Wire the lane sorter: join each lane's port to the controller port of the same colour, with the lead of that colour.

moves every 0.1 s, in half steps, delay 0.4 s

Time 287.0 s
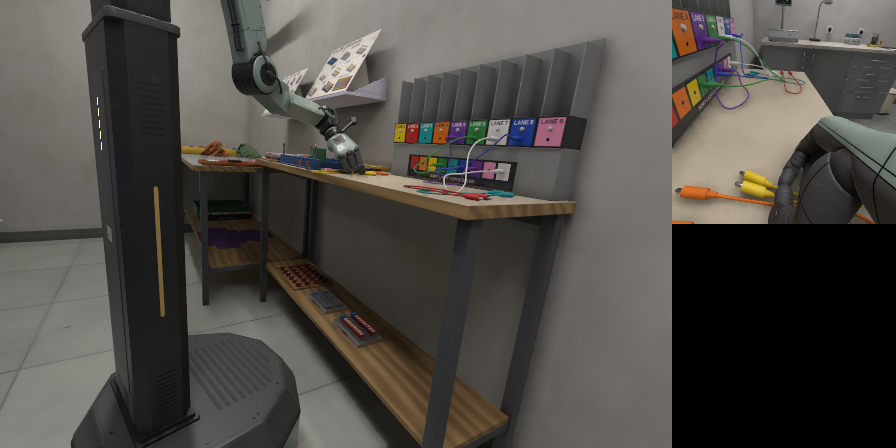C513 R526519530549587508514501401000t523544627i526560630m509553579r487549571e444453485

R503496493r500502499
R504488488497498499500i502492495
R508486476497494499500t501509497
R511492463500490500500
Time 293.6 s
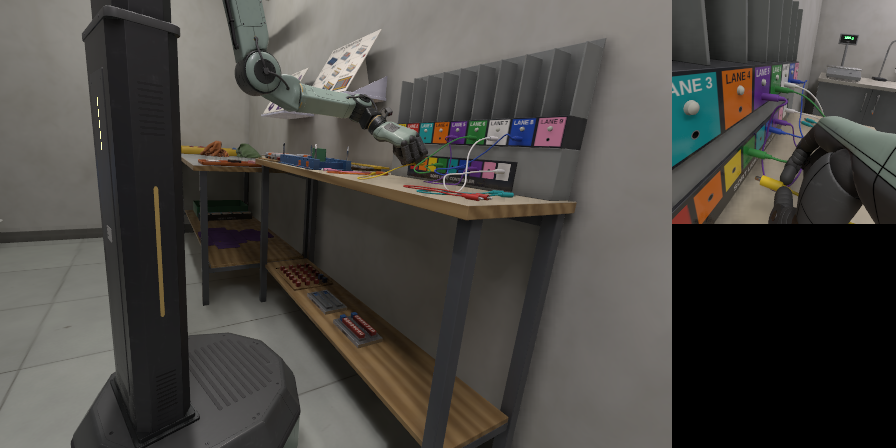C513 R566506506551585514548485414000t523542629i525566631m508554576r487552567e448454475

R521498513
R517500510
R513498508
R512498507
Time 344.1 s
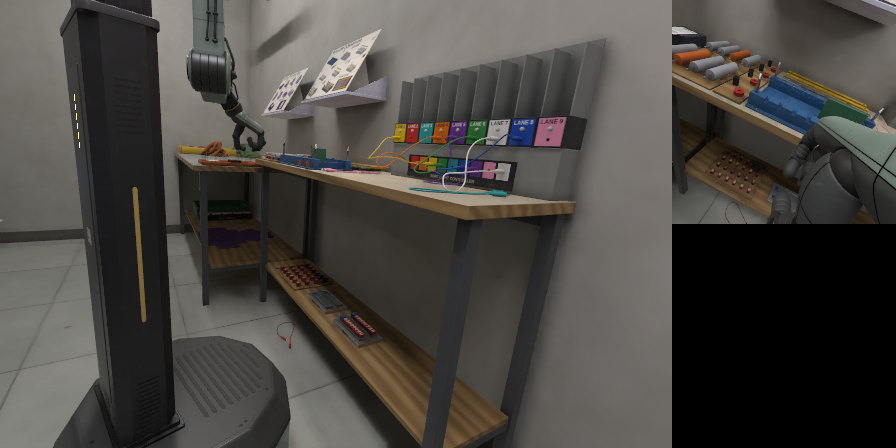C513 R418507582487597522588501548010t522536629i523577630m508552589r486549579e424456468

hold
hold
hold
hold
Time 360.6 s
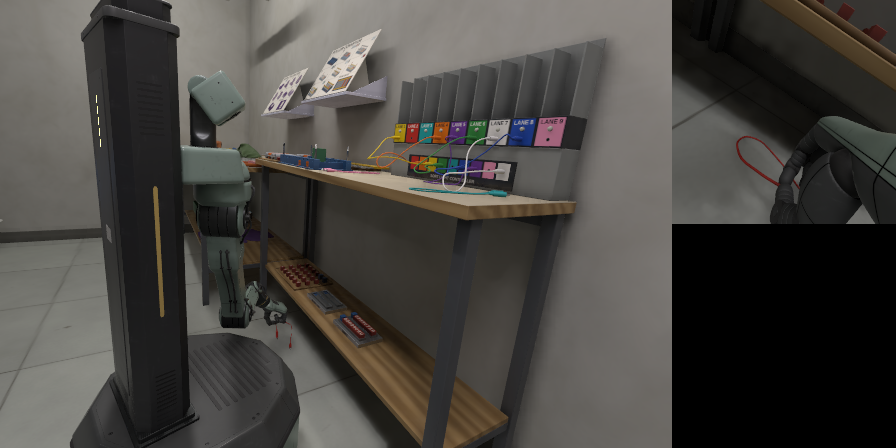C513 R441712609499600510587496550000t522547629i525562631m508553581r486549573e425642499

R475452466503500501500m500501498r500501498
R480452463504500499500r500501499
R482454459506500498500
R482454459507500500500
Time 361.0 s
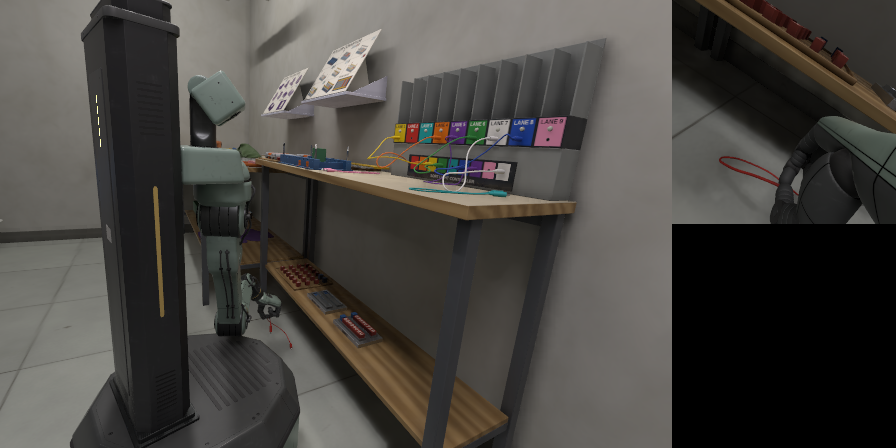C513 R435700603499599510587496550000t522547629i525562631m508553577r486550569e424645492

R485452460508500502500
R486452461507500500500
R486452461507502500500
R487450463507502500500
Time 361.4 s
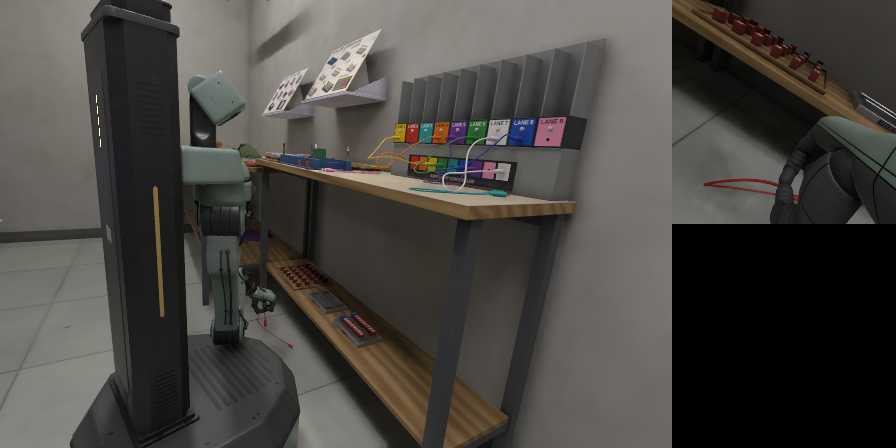C513 R430690594499599515587493549000t522547629i525562631m508554576r486551567e425647482

R489446469509500499500
R490442475511498498500
R492438481512498497500
R495438486512498497500
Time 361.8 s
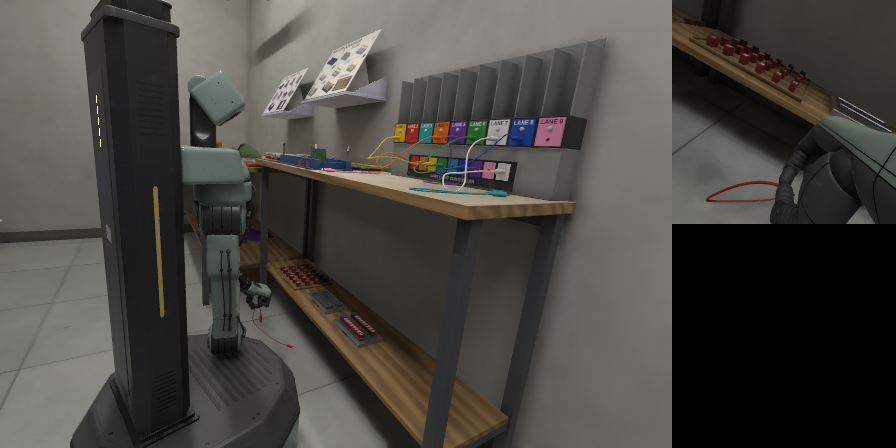C513 R427678586499598521587490548000t522547629i525562631m508554576r486551567e426649474

R496438491515498497500
R498438494515498497500
R498440494514498495500
R497442492512498497500
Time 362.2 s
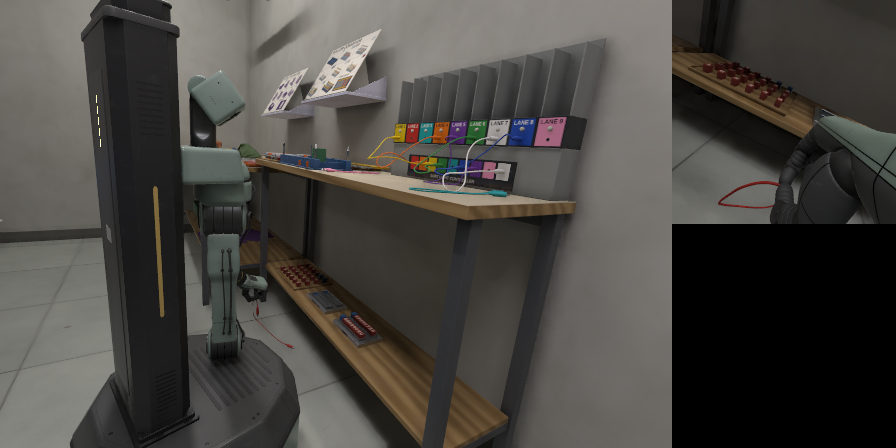C513 R425665581501595530586484548000t522547629i525562631m508554576r486551567e427649470

R498452494511498498500
R499462496509500496500
R499480498
R500494500
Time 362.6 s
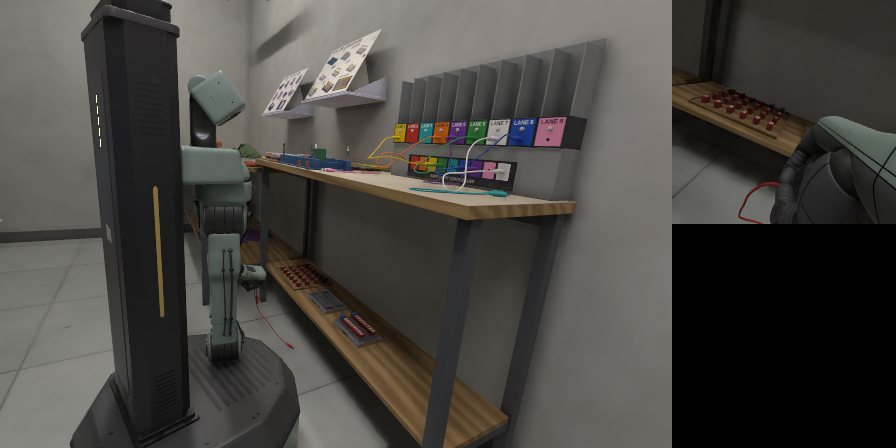C513 R425651579503591541585476547000t522547629i525562631m508554576r486551567e427649469

hold
hold
hold
hold
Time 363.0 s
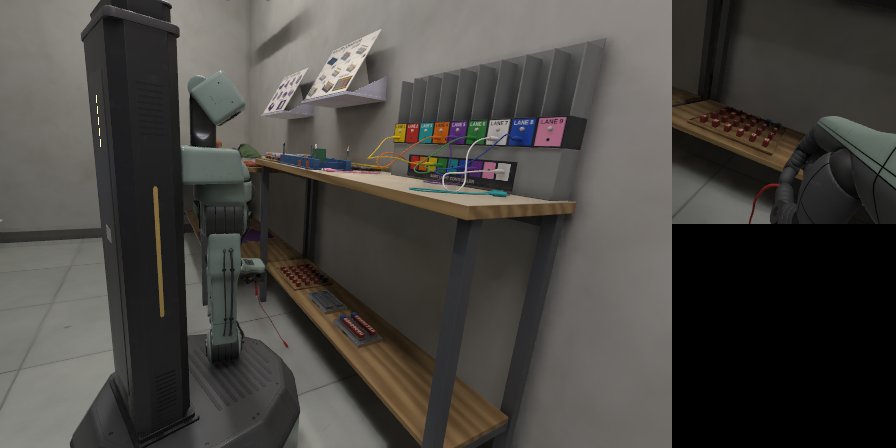C513 R424644579505589545584472546000t522547629i525562631m508554576r486551567e427649469

hold
hold
R500496500
R500490500e502490499
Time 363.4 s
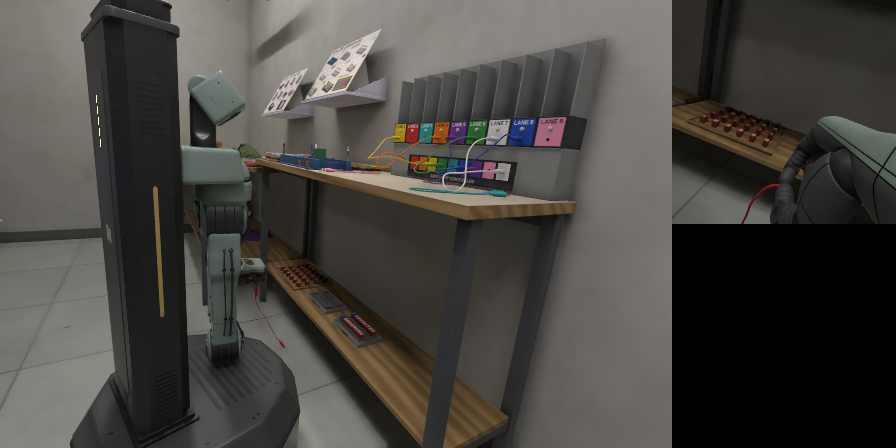C513 R425644579504589545584472546000t522547629i525562631m508554576r486551567e427649469

R500482500e501480497
R500476500e501474497
R500472500e501470497
R500466500e502466499
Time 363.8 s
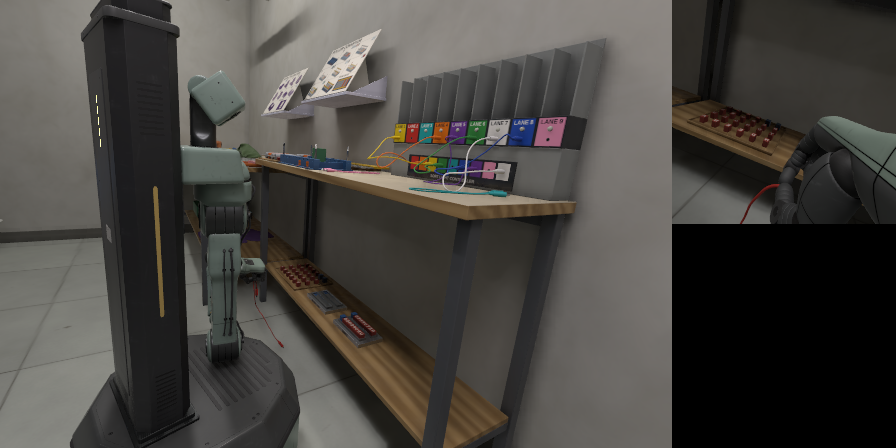C513 R425643579504589545584472546000t522547629i525562631m508554576r486551567e426648469

R500460500e500462500
R500454500e499460503
R500448500e499460506
R500452500e498460504
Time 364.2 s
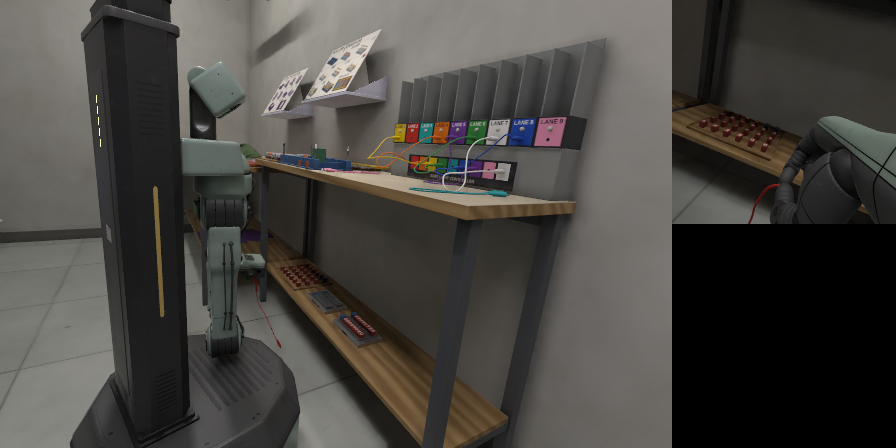C513 R425637579504589545584472546000t522547629i525562631m508554576r486551567e427641469

R500460500e500460500
R500460500e502460499
R500458500e500460500
R500458500e500460500
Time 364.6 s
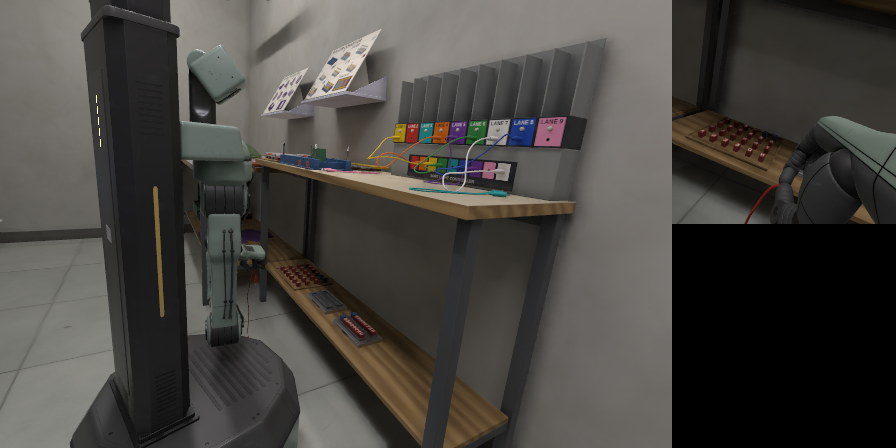C513 R425627579504589545584472546000t522547629i525562631m508554576r486551567e426632470

R500460500e500460500
R500462500e501460497
R500460500e502460499
R500460500e502460499
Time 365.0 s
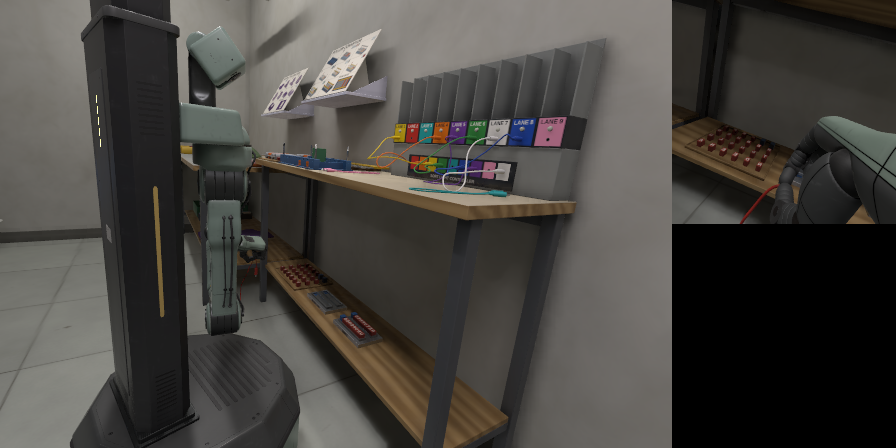C513 R425618579504589545584472546000t522547629i525562631m508554576r486551567e426623470

R500458500e500460500
R500460500e502460499
R500458500e500460500
R500460500e500460500
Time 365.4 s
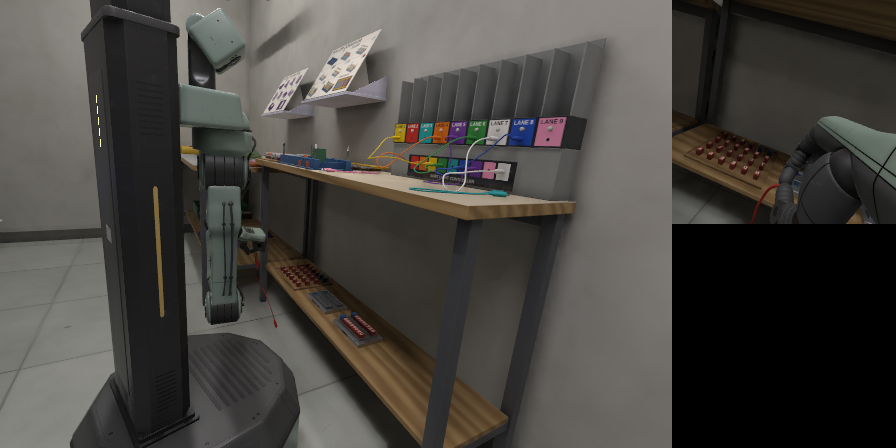C513 R425609579504589545584472546000t522547629i525562631m508554576r486551567e426614470

R500460500e502460499
R500462500e501460497
R500458500e500460500
R500458500e500460500
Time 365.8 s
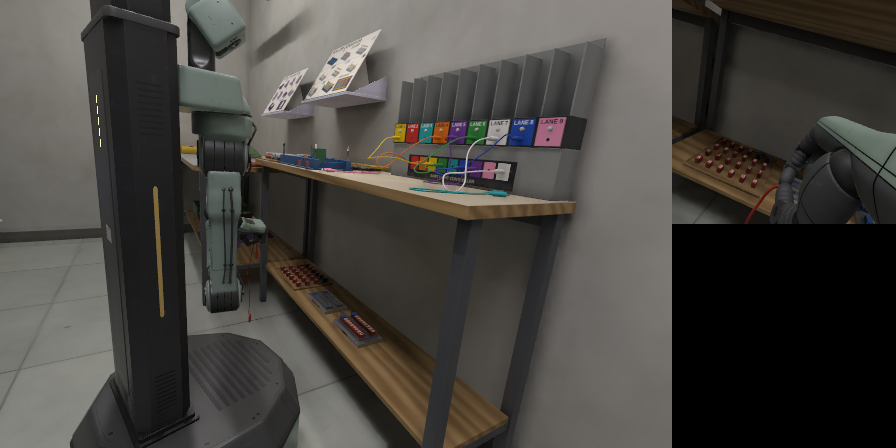C513 R425599579504589545584472546000t522547629i525562631m508554576r486551567e426605470

R500460500e502460499
R500460500e500460500
R500460500e500460500
R500460500e501460497
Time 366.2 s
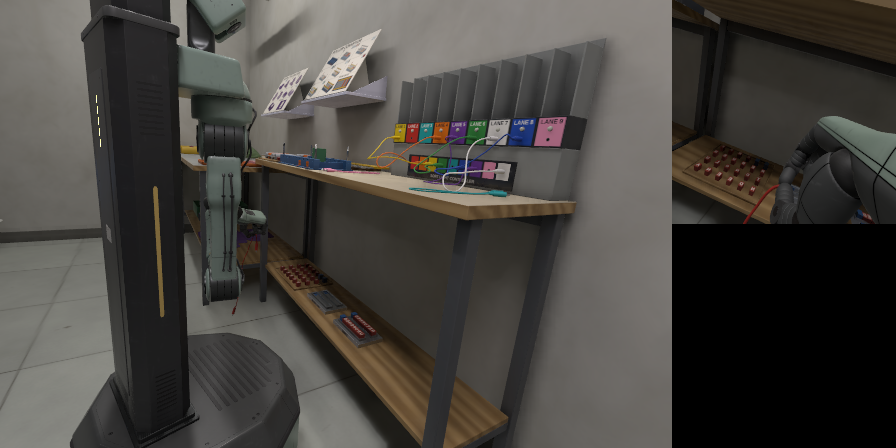C513 R425590579504589545584472546000t522547629i525562631m508554576r486551567e426596470

R500460500e502460499
R500458500e500460500
R500460500e502460499
R500460500e501460497
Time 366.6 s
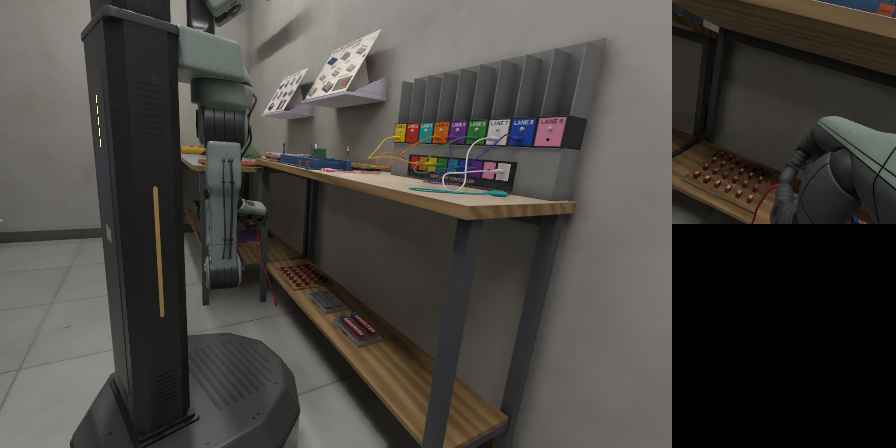C513 R425581579504589545584472546000t522547629i525562631m508554576r486551567e426587470

R500460500e502460499
R500458500e500460500
R500460500e500460500
R500460500e500460500
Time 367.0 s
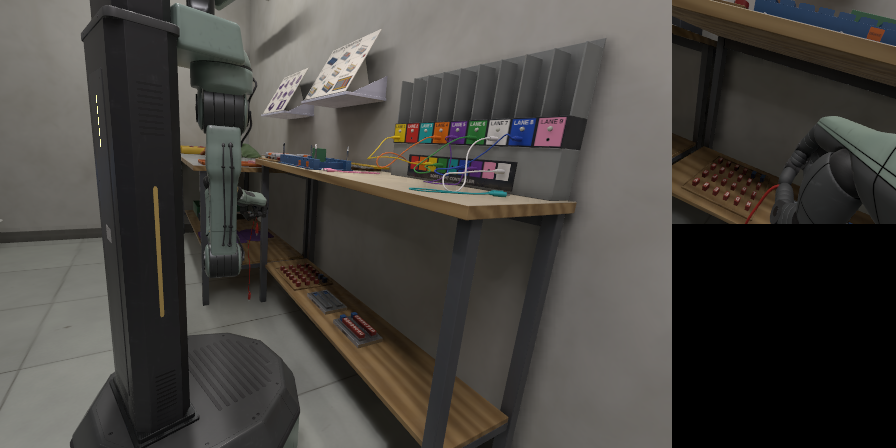C513 R425572579504589545584472546000t522547629i525562631m508554576r486551567e426578469

R500460500e500460500
R500458500e500460500
R500458500e500460500
R500460500e502460499
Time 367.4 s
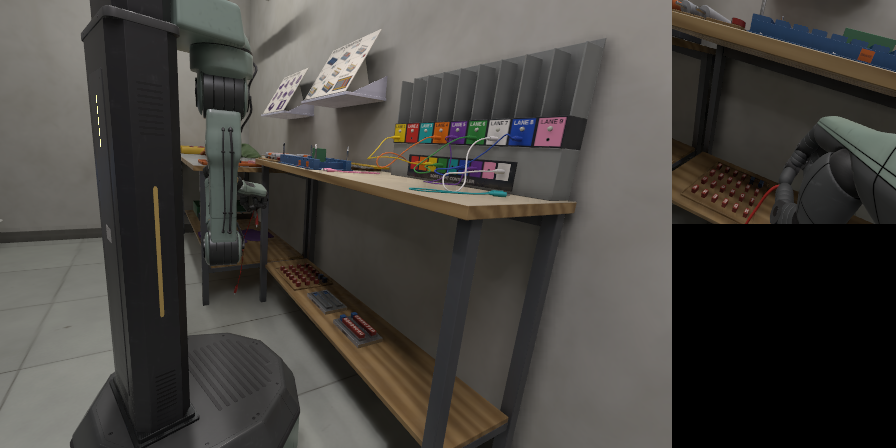C513 R425563579504589545584472546000t522547629i525562631m508554576r486551567e426569470

R500460500e501460497
R500464500e502460496
R500468500e503460493
R500474500e503466493
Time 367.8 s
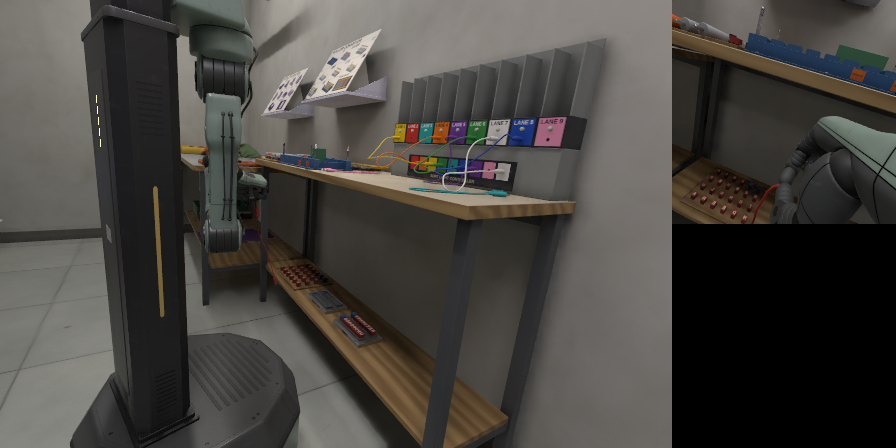C513 R425554579504589545584472546000t522547629i525562631m508554576r486551567e426559470

R500482500e502478496
R500490500e502490499
R500494500
hold
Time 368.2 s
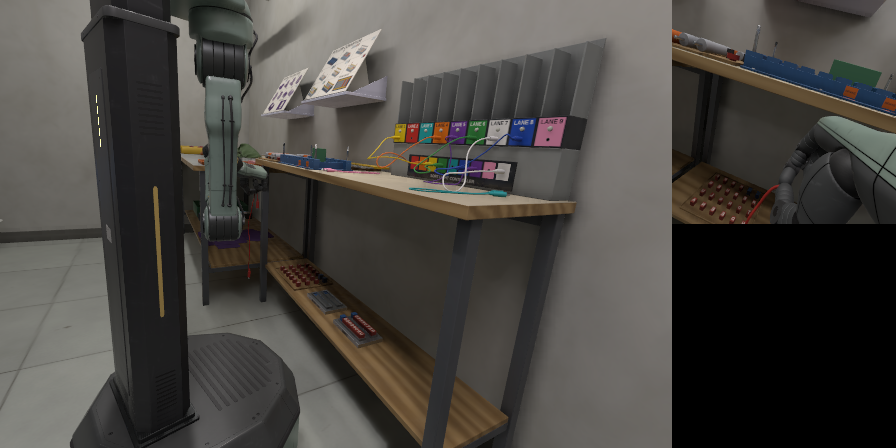C513 R425546579504589545584472546000t522547629i525562631m508554576r486551567e427551469

hold
hold
hold
hold
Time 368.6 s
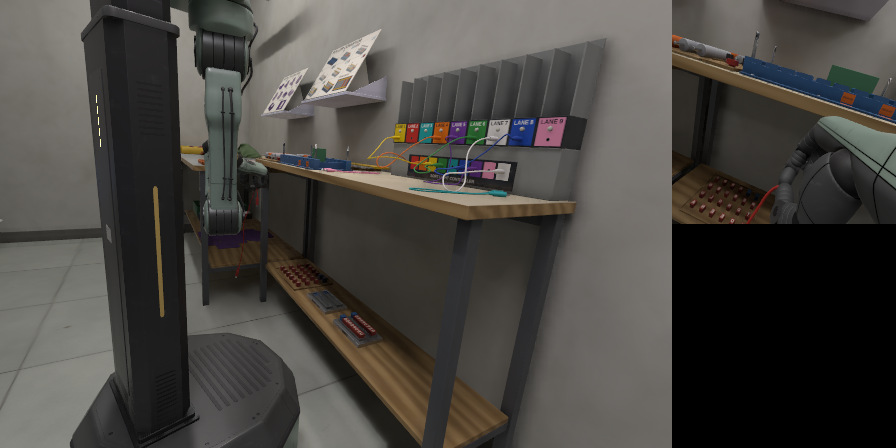C513 R425544579504589545584472546000t522547629i525562631m508554576r486551567e427549469

R500496500
R500490500e501490497
R500482500e501482497
R499476498e501476497
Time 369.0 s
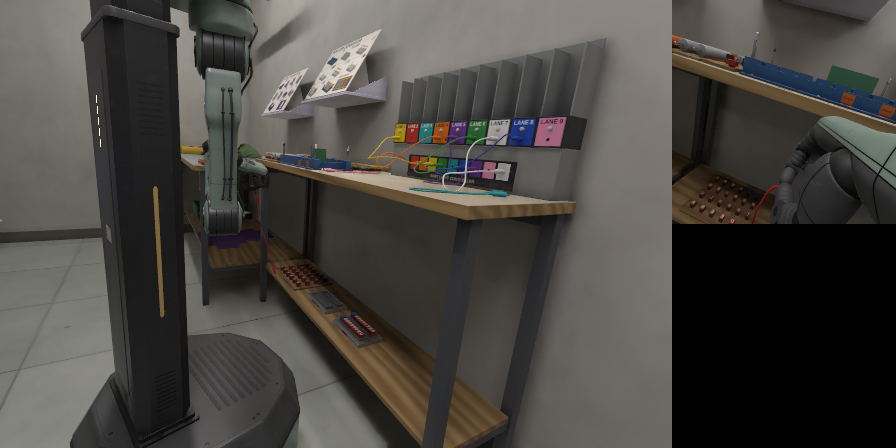C513 R425544579504589545584472546000t522547629i525562631m508554576r486551567e426549469

R499472498e501472497
R502466499e502464499
R502458499e500460500
R500452500e499458503
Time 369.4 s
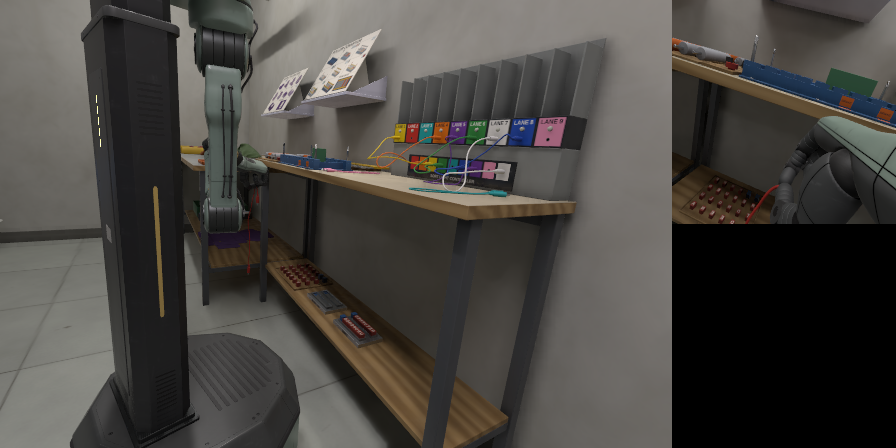C513 R424541579504589545584472546000t522547629i525562631m508554576r486551567e426546469

R500448500e497458507
R500452500e498460504
R500458500e500460500
R500458500e500460500
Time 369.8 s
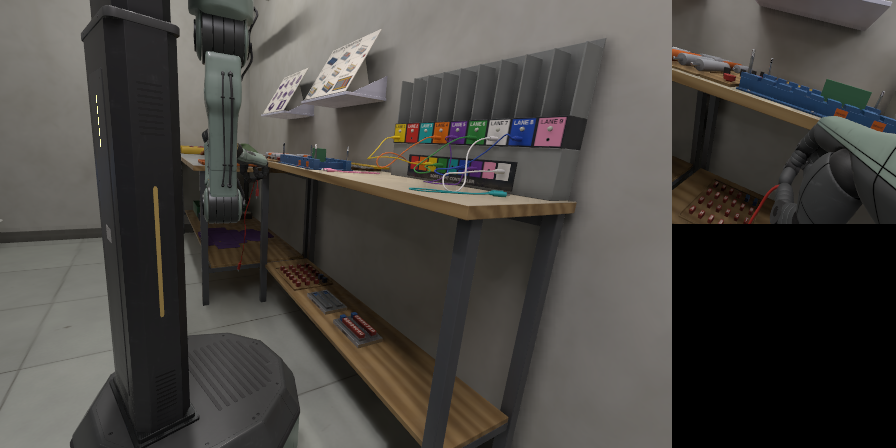C513 R425533579504589545584472546000t522547629i525562631m508554576r486551567e426537469

R500458500e500460500
R500458500e500460500
R500460500e502460499
R500460500e500460500
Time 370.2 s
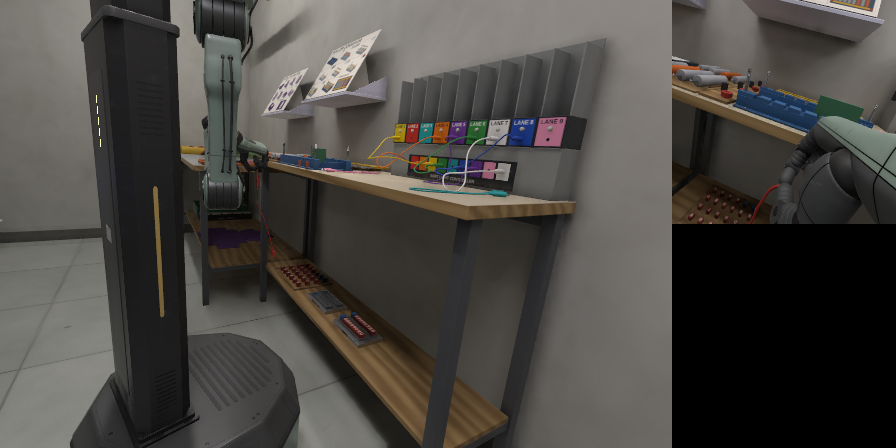C513 R425522579504589545584472546000t522547629i525562631m508554576r486551567e426528469

R500462500e502460499
R500460500e500460500
R500460500e500460500
R500460500e500460500
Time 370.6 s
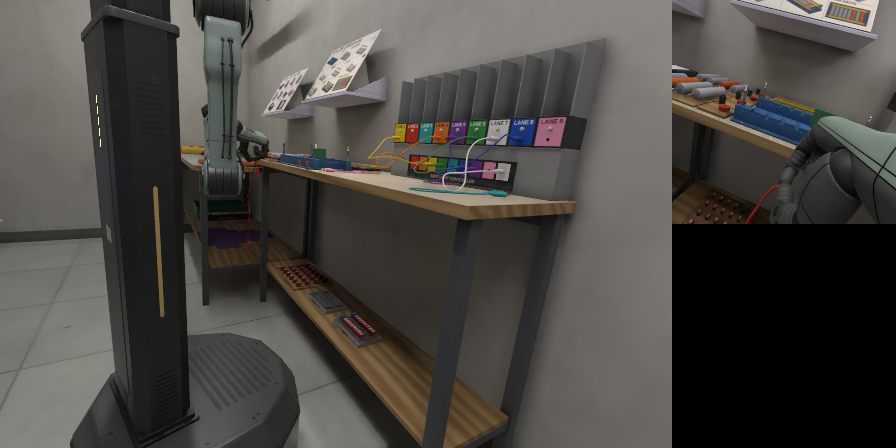C513 R425513579504589545584472546000t522547629i525562631m508554576r486551567e426519470

R500458500e500460500
R500458500e500460500
R500462500e502460499
R500460500e500460500
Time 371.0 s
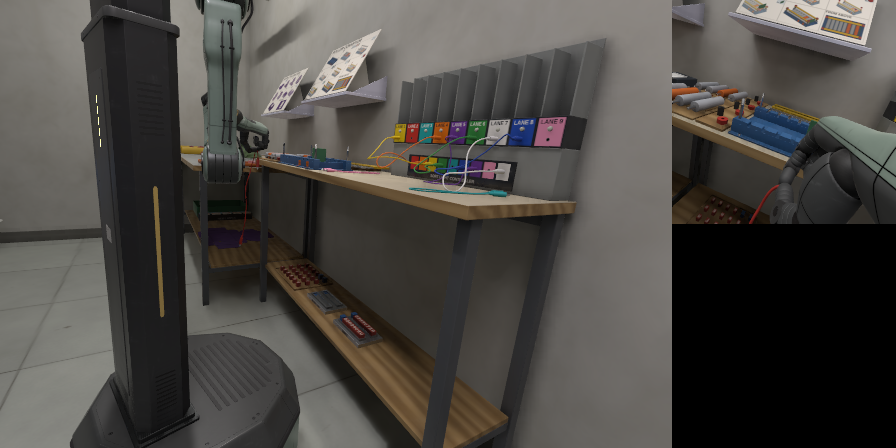C513 R425504579504589545584472546000t522547629i525562631m508554576r486551567e426510469

R500458500e500460500
R500460500e502460499
R500460500e500460500
R500460500e500460500
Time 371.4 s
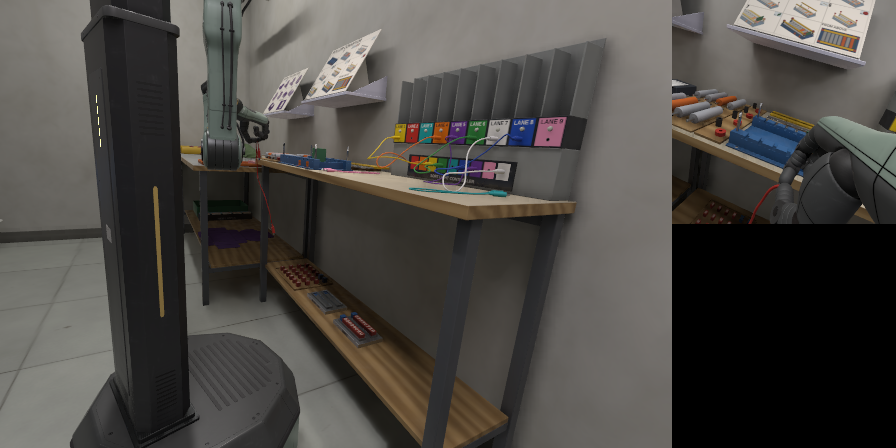C513 R425495579504589545584472546000t522547629i525562631m508554576r486551567e426501469

R500458500e500460500
R500460500e502460499
R500460500e502460499
R500460500e500460500
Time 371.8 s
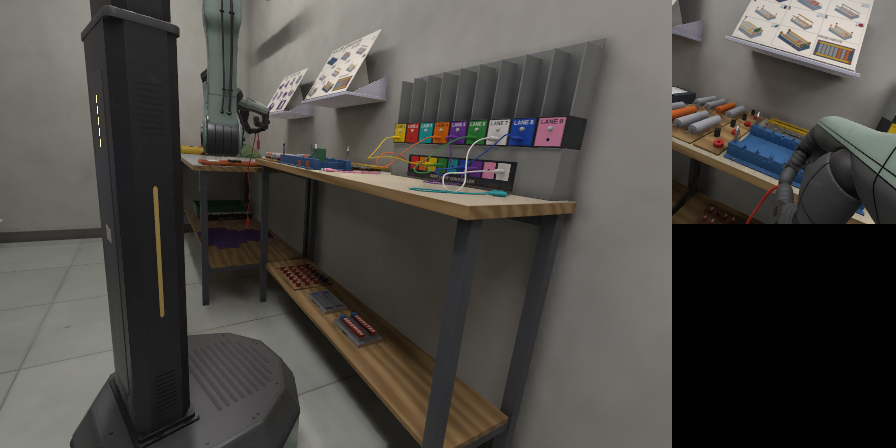C513 R425486579504589545584472546000t522547629i525562631m508554576r486551567e426492470

R500460500e500460500
R500460500e502460499
R500458500e500460500
R500458500e500460500
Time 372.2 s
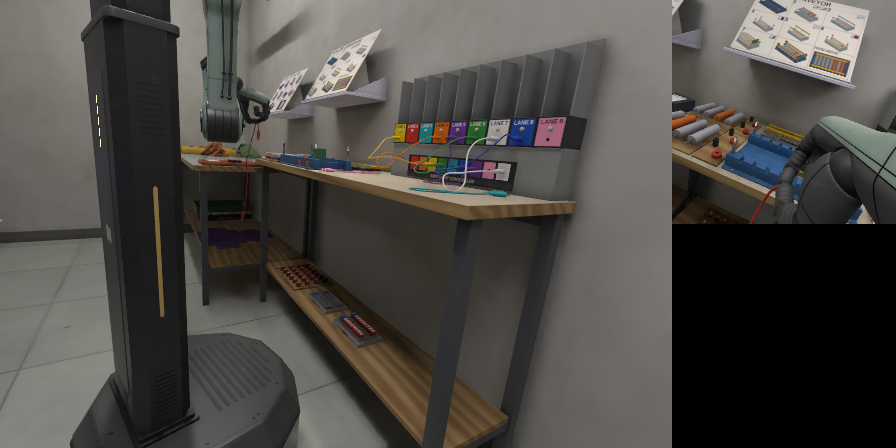C513 R424477579504589545584472546000t522547629i525562631m508554576r486551567e426483470

R500460500e502460499
R500460500e502460499
R500458500e500460500
R500460500e502460499
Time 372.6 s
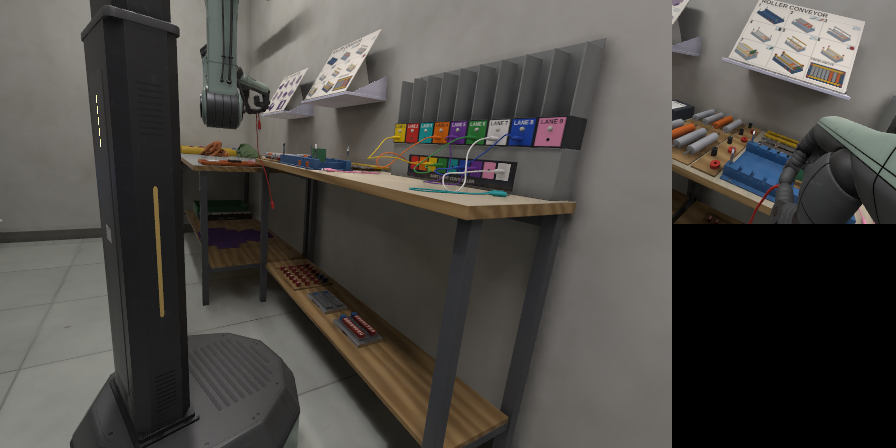C513 R424468579504589545584472546000t522547629i525562631m508554576r486551567e426473470

R500464500e502460496
R500468500e503460493
R500472500e503464493
R502480499e502474496
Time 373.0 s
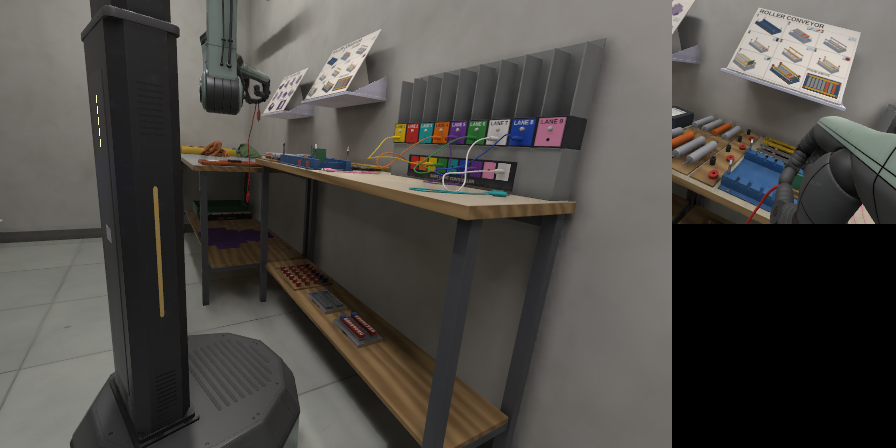C513 R424459579504589545584472546000t522547629i525562631m508554576r486551567e426464470

R502486499e501486497
hold
hold
hold
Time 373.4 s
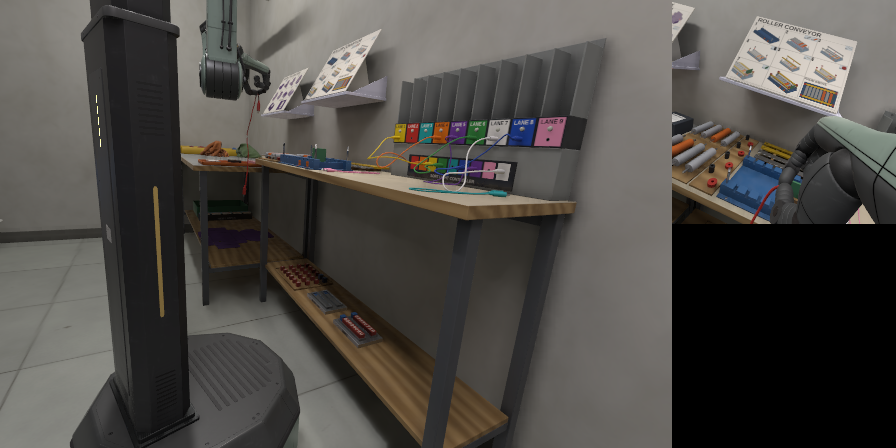C513 R424452579504589545584472546000t522547629i525562631m508554576r486551567e427456468

hold
hold
hold
hold
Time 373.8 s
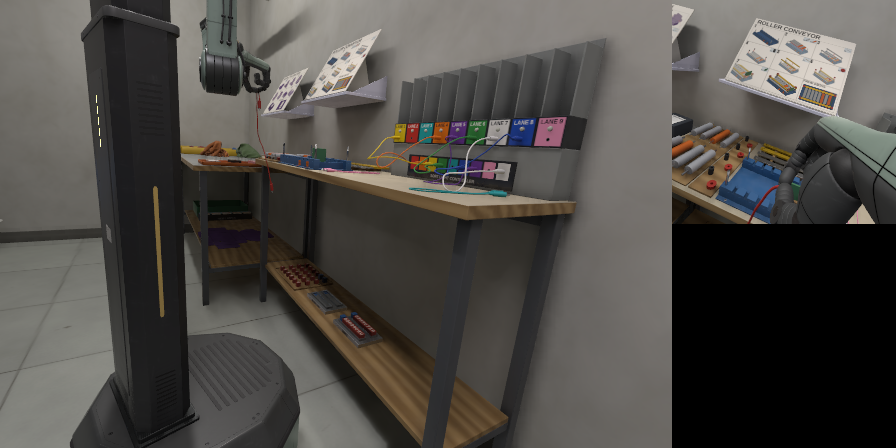C513 R425451579504589545584472546000t522547629i525562631m508554576r486551567e427456468

hold
hold
hold
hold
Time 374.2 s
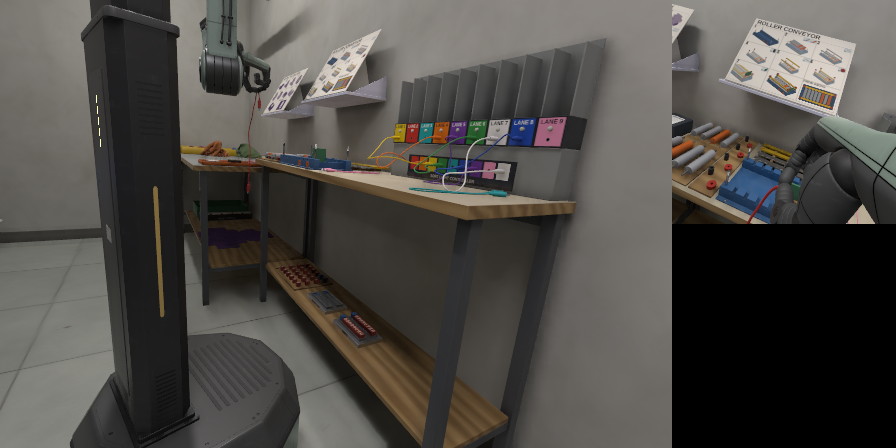C513 R425451579504589545584472546000t522547629i525562631m508554576r486551567e427456468

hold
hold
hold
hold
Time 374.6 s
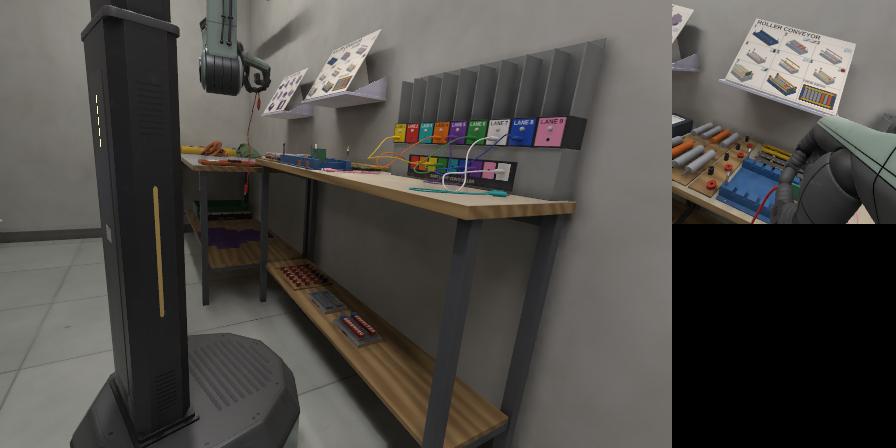C513 R425451579504589545584472546000t522547629i525562631m508554576r486551567e427456468

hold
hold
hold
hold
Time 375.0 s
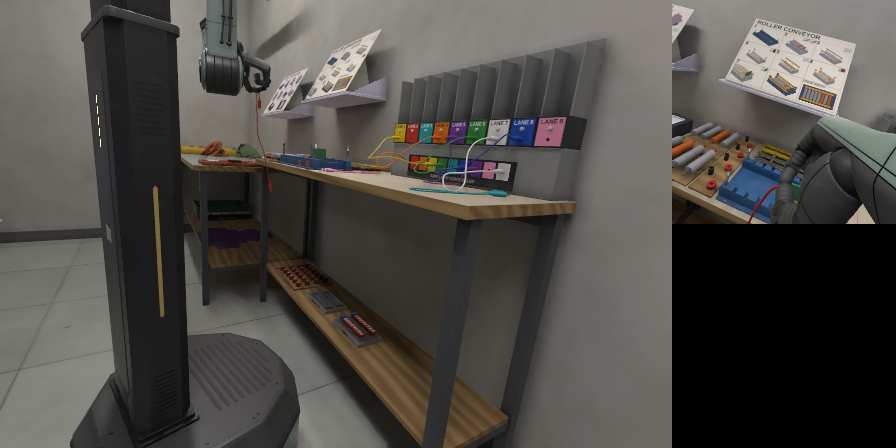C513 R425451579504589545584472546000t522547629i525562631m508554576r486551567e427456468

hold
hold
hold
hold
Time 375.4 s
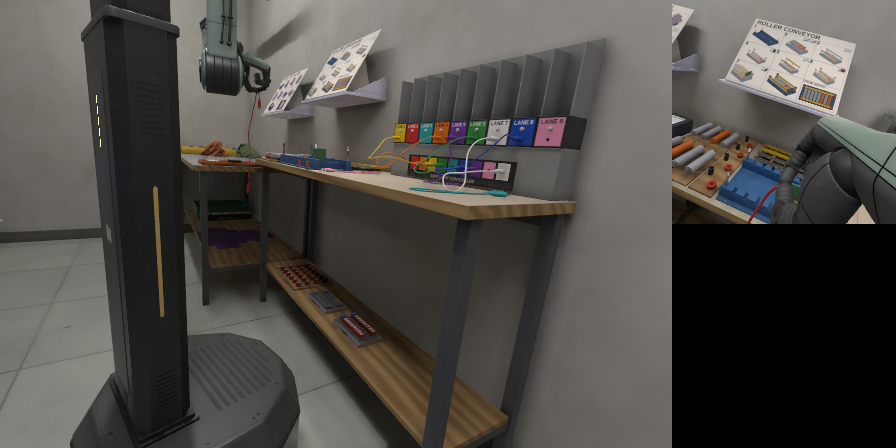C513 R425451579504589545584472546000t522547629i525562631m508554576r486551567e427456468

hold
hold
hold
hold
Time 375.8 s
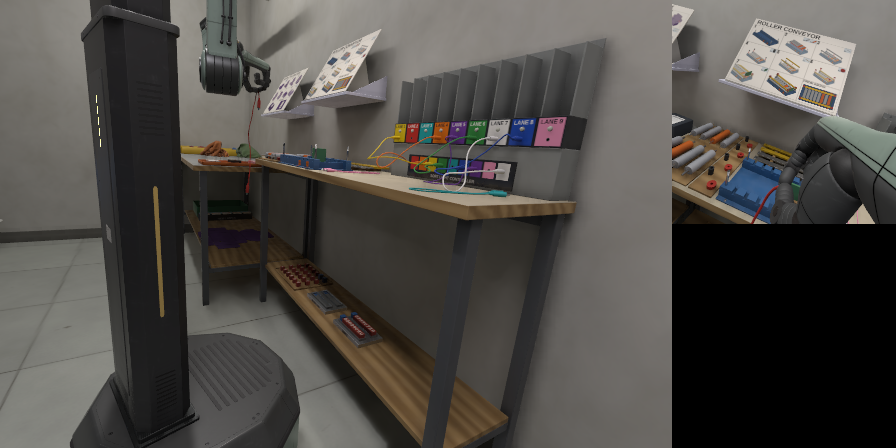C513 R425451579504589545584472546000t522547629i525562631m508554576r486551567e427456468

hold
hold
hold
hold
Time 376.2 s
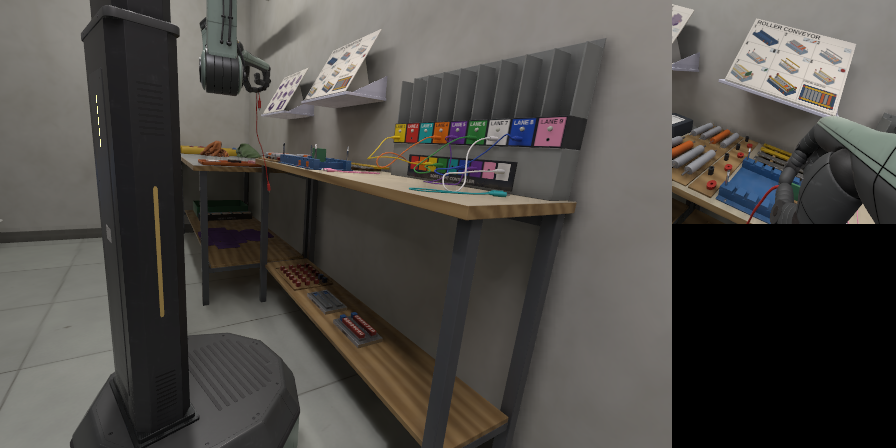C513 R425451579504589545584472546000t522547629i525562631m508554576r486551567e427456468

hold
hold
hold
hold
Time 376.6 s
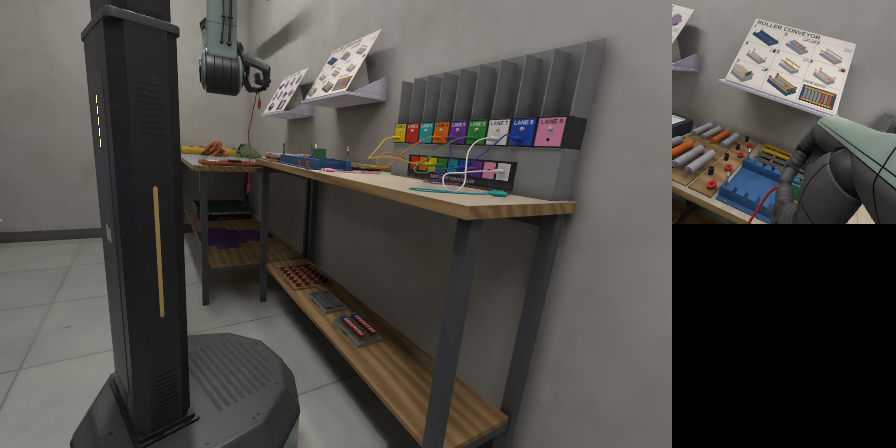C513 R425451579504589545584472546000t522547629i525562631m508554576r486551567e427456468

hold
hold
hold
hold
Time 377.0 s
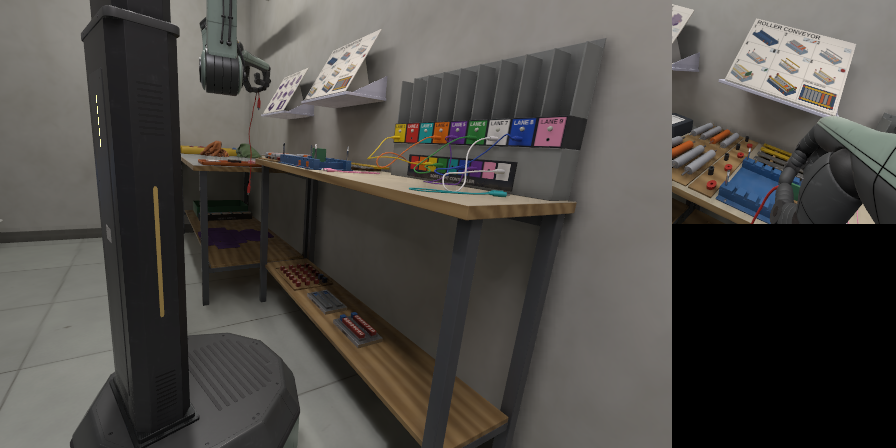C513 R425451579504589545584472546000t522547629i525562631m508554576r486551567e427456468

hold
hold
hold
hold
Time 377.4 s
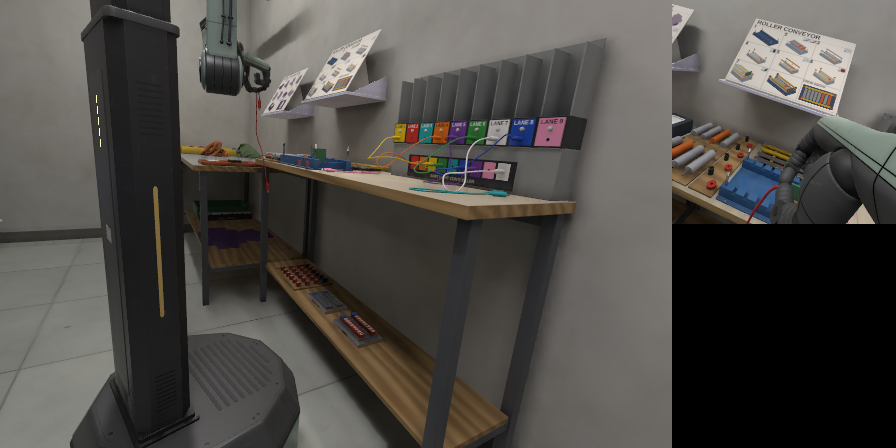C513 R425451579504589545584472546000t522547629i525562631m508554576r486551567e427456468

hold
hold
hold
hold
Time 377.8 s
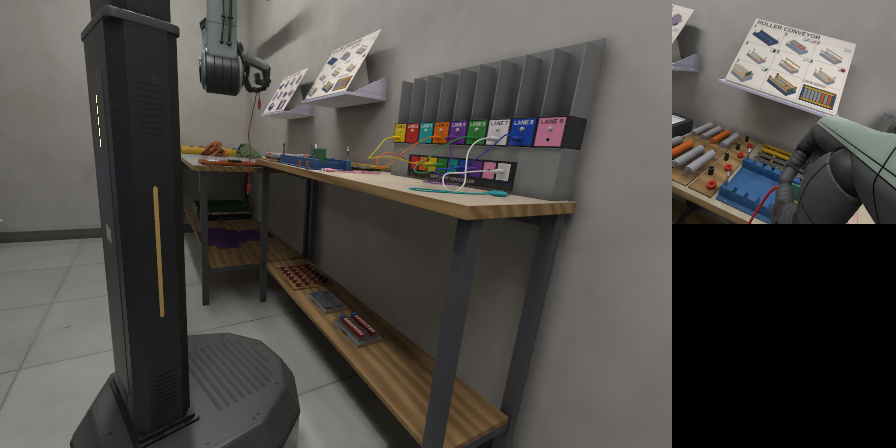C513 R425451579504589545584472546000t522547629i525562631m508554576r486551567e427456468

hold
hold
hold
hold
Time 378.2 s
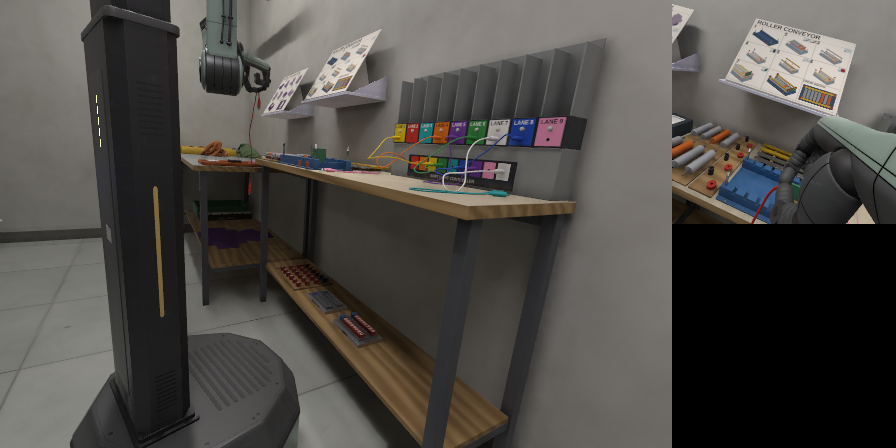C513 R425451579504589545584472546000t522547629i525562631m508554576r486551567e427456468

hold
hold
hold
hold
